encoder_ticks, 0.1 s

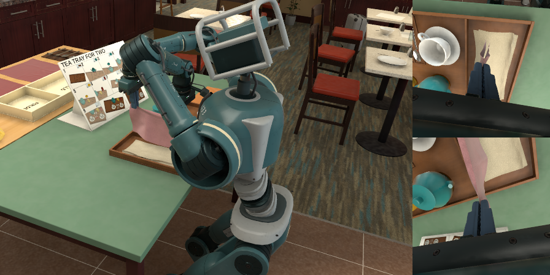R joints 118 30 -112 91 -70 89 62, 484 -162 168, -1 -12 -99, 13 98 -12, 2. L joints 134 -9 -107 100 -46 57 84, 277 -142 164, 0 -12 -99, 13 98 -12, 2. Torso joints 327. Base. Camera -221 1007 810, 29 -82 -49, -93 -37 8
3387,2395,772,3085,1253,3060,2756,2,3578,1942,825,3186,1525,2696,3004,2,327,0,0,2048

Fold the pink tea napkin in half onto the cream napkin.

3392,2419,771,3122,1239,3062,2718,3,3590,1888,835,3146,1546,2680,3072,0,327,0,0,2048
